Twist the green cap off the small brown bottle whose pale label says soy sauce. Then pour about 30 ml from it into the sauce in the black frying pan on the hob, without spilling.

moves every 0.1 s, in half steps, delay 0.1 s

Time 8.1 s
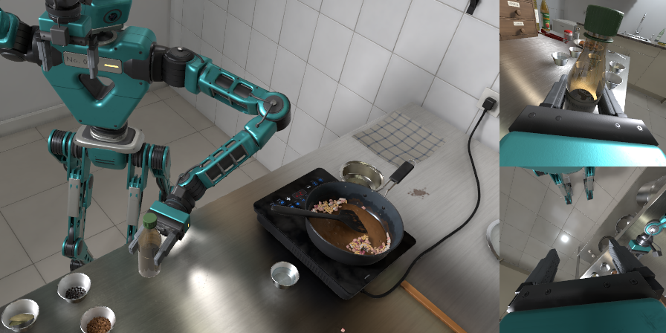C540 R418649491500600500600500494094e347610506 L471717418462517409408500539055e540672510

R530512465495524493500 L500468500
R539516451493534490491 L499458503498502497500
R550520439493542486500 L494454509494504492500
R556522430493548483494e538502491 L489456515488506486500
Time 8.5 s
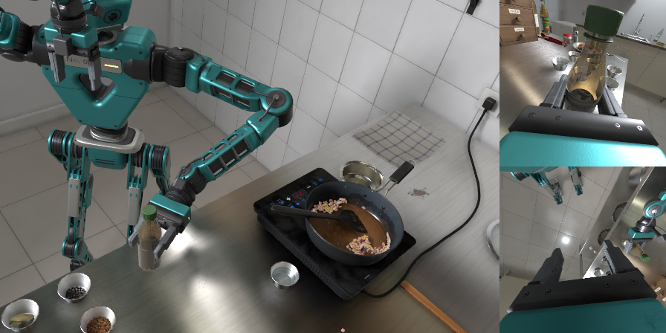C540 R425652482506600496596493473077e351611504 L471709418461517409408502539055e542669512

R558524429493552483500 L481462522483508478500
R560524428495552482495 L479470529479510473500
R559526426495550479500 L477476530479512473500
R559528426495550479494 L479482526481510476500
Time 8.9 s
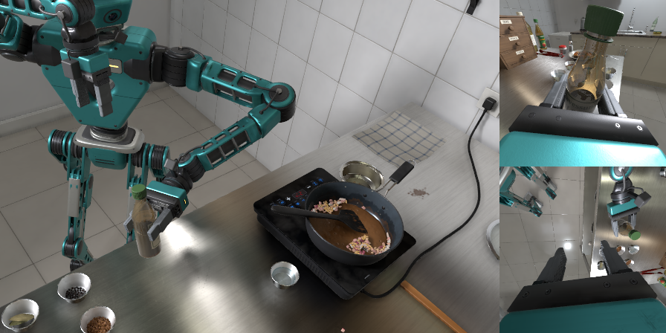C540 R438657466516598488577480439066e361612501 L467702424458512410413523544055e543667515

R559528426497550478500 L485488517486506483500
R558528429499548477500e549520486 L491492511490504490500
R551524436500542478500 L496496505495504493500
R544520448500536483500 L499498503
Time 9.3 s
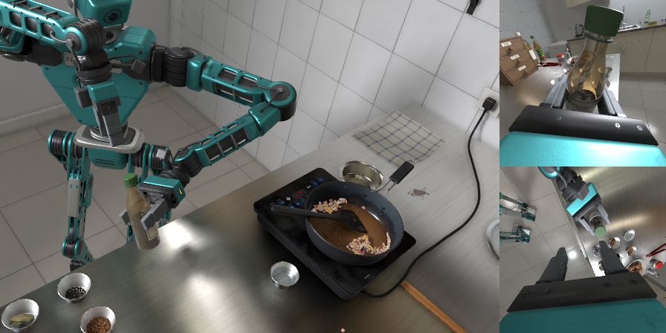C540 R450664450525595479546470416060e371617497 L464700427455509411419538545055e543667516

R532514461500526486500
R519510475500516490500
R509504489499508496500
hold
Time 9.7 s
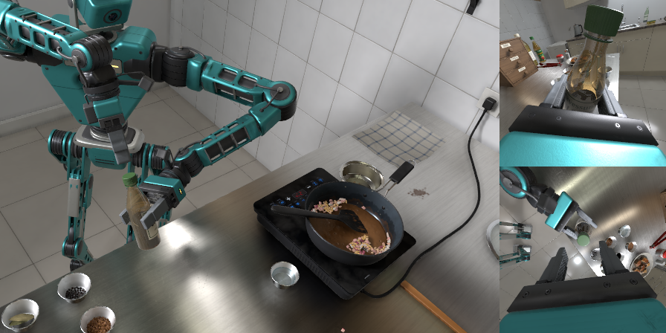C540 R457666443529592475528467410060e378621495 L464700427455509411419538545055e544667517

hold
hold
R501504497503508498497
R502512496505518494493
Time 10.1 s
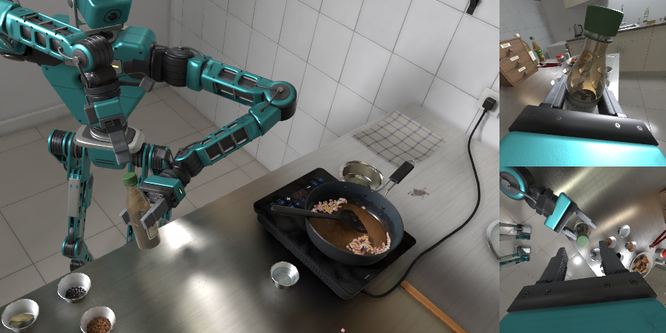C540 R457666443529592475527467410060e378621495 L464700427455509411419538545055e544667517

R507522495510532490500
R509526492514544488494
R510530490515546487500e517506500
R510534490514542488497e517506500
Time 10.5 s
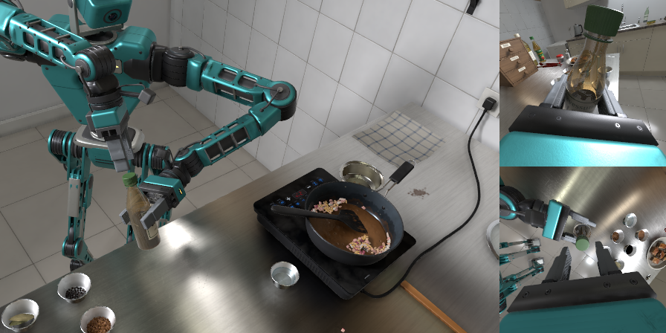C540 R458671441529592475499474403047e380623495 L464700427455509411419538545055e544667517

R509530492509530492500
R510528493504518495500
R508522494503508498500
R505514497502502499493
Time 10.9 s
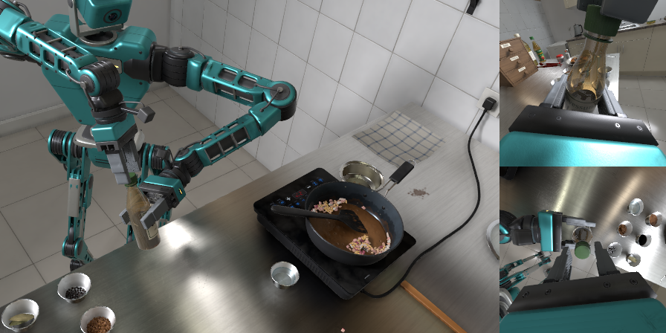C540 R461678439530592475478481404044e383625494 L464700427455509411419538545055e544667517

hold
R498502501498500501493
hold
R500500500500500500493
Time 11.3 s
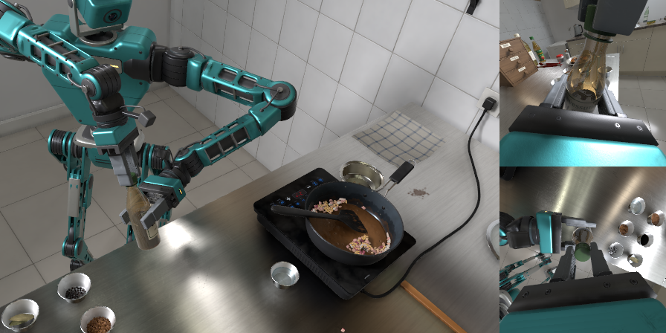C540 R461679439529592474478481404030e383626494 L464700427455509411419538545055e544667517

hold
hold
R500498500
R500498500500500500493
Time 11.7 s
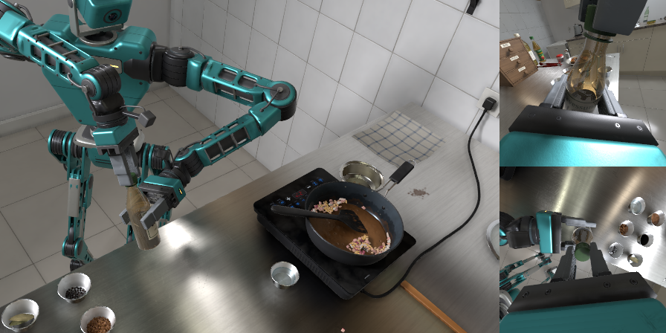C540 R461679439529592475478481404029e383626494 L464700427455509411419538545055e544667516

R500500500500500500504
hold
hold
hold
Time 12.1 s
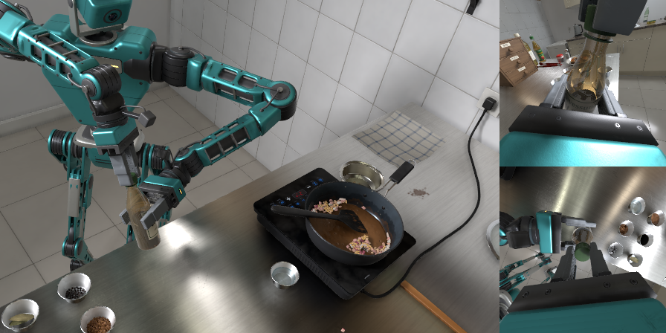C540 R461679439529592475478481404029e383626494 L464700427455509411419538545055e544667517

hold
R500498500495484503500
R500498500490464510500
R498500501479432519500
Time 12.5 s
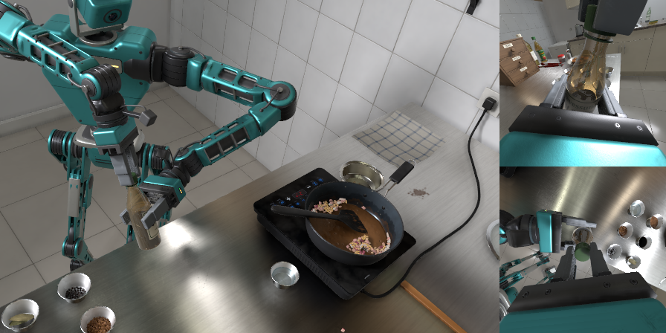C540 R461679439530592475484478404029e383626494 L464699427457509410418538543055e544667516

R500500500469406526500e493510490
R500498500466398528500
R500498500468398527500
R499498498468400527500e495512489
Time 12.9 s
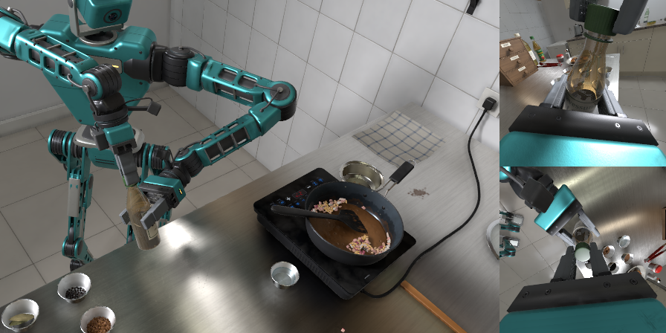C540 R461679439529592475552462423029e382628491 L464700427455509411419538545055e544667516

R499498498468400527500
R499498498468400527500e497510492
R501498497468402527500
R501498497468402527500
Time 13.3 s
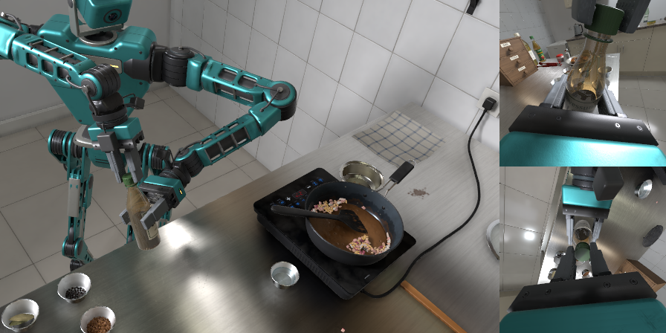C540 R461679439530592475594467491029e380631489 L464700427455509411419538545055e544667516

R501498497466400528500e498510494
R501498497466400528500
R502498499466400525500
R502498499466400525500e497508495
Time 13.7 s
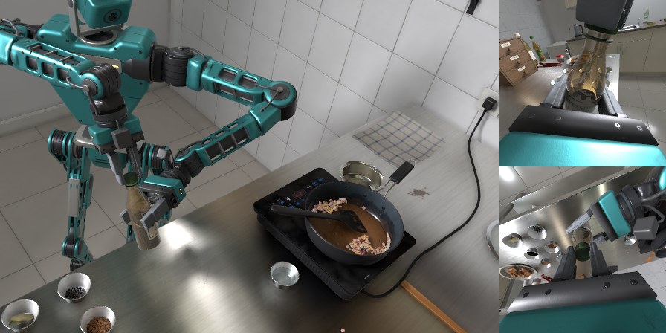C540 R461679439529592476576493565029e380634487 L464699427455509411419537545055e544667517

R502498499466400525500
R502498499466400525500
R502498499466400525500e498504497
R502498499466400525500
